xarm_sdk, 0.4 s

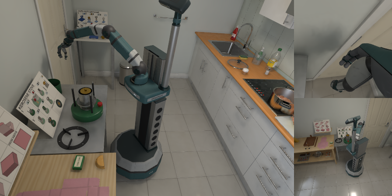R 455 -585 242, 6 12 -99, 39 -92 -9, 47, tips 16 16 124, 21 76 126, 4 79 125. Base. Camera 834 1046 1070, -51 -61 -61, -81 58 10
arm.set_servo_cartesian([454.6, -584.6, 242.4, -175.1, -6.1, 22.7])
arm.set_gripper_position(413)
arm.move_thumb(15.5, 15.9, 124.4)
arm.move_index(21.1, 75.8, 125.6)
arm.move_middle(4.4, 79.4, 125.3)
base.move(0.0, 0.0, 0.0)

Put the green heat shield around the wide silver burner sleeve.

arm.set_servo_cartesian([507.4, -569.8, 216.9, -172.2, -10.6, 17.6])
arm.set_gripper_position(245)
arm.move_thumb(15.5, 24.9, 124.4)
arm.move_index(21.2, 65.8, 125.6)
arm.move_middle(4.4, 67.9, 125.3)
